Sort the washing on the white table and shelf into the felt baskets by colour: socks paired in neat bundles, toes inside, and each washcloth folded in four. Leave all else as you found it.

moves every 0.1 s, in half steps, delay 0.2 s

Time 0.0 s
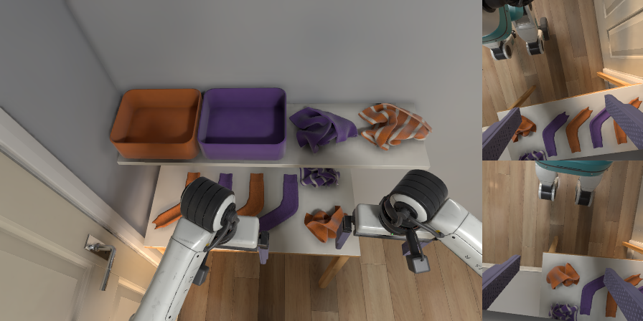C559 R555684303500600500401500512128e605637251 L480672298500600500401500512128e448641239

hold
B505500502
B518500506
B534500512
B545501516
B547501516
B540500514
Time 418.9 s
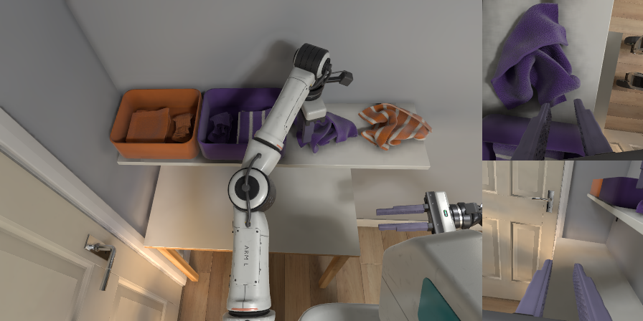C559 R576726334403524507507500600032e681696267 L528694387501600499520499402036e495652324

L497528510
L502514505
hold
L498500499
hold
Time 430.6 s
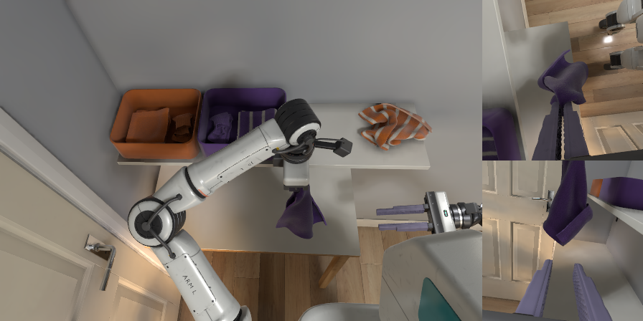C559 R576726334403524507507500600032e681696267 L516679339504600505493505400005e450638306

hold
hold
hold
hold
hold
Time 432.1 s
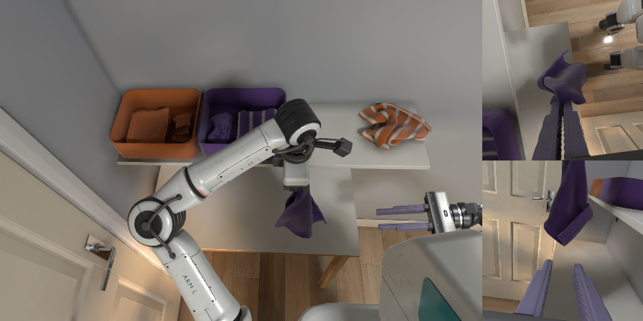C559 R576726334403524507507500600032e681696267 L516679339504600505493505400005e450638306

hold
hold
hold
hold
hold
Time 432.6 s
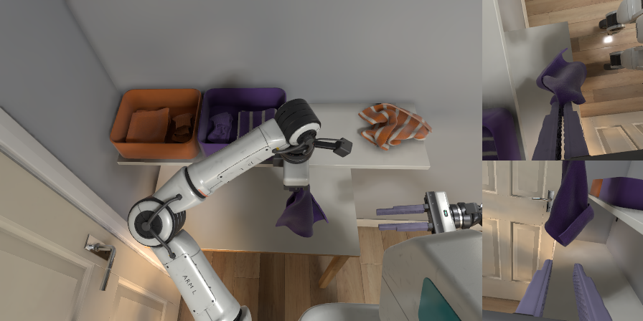C559 R576726334403524507507500600032e681696267 L516679339504600505493505400005e450638306

hold
hold
hold
hold
hold
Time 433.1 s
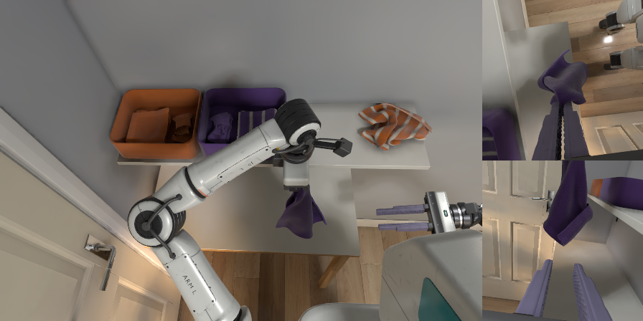C559 R576726334403524507507500600032e681696267 L516679339504600505493505400005e450638306

hold
hold
hold
hold
hold
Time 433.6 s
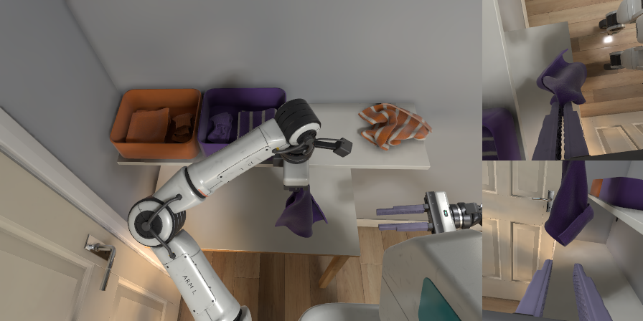C559 R576726334403524507507500600032e681696267 L516679339504600505493505400005e450638306

hold
hold
hold
hold
hold
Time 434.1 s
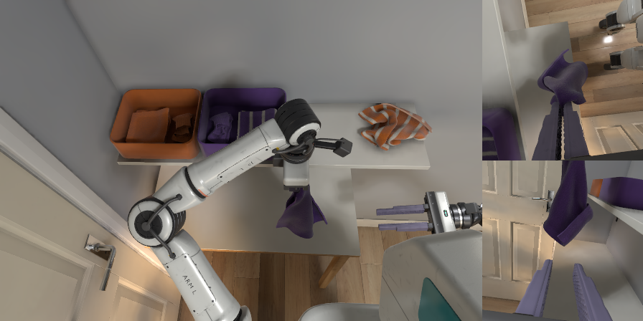C559 R576726334403524507507500600032e681696267 L516679339504600505493505400005e450638306

R491498500501502498500 L499500497500496500500
R484498501501506494500 L498500495500490500500
R477496502503510490500 L499500493498484499500
R472494502503512488500 L497500492497480501500
R470494503504512487500 L497500492497478501500
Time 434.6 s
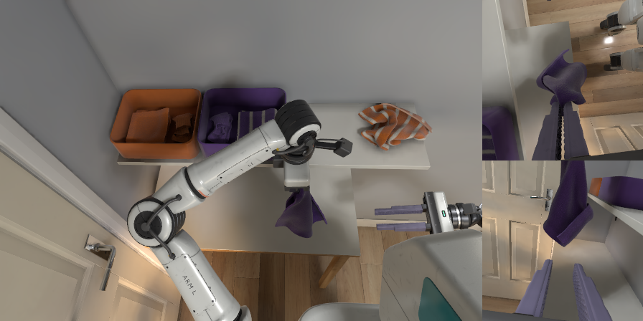C559 R574725334404527510510499599032e682694267 L516679338503600505498505400005e450638305

R470494503504512487500 L500498491498478499500
R468494502504512487500 L498498490498480499500
R468494502503512488500 L498500490497480501500
R470494503503512488500 L498500490497480501500
R471494504504512487500 L498500490499478502500
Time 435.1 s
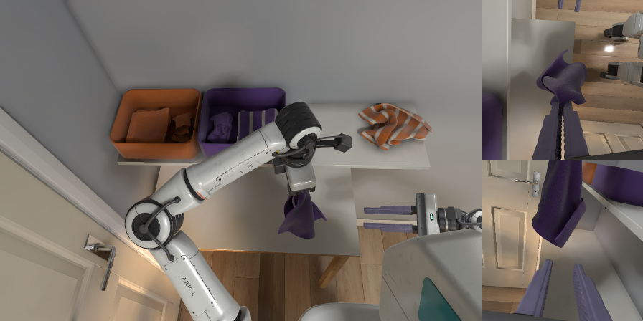C559 R565724335410538522521493598032e681689271 L516678336502600503518503402005e450637304

R470494503504512487500 L498500490500478500500
R470494503502512487500 L500500491498480499500
R470494503502512487500e480478541 L497500492497480501500
R471494504504512487500e478492541 L497500492497478501500
R471492504504514487500e474504541 L500500491498478499500e498490490
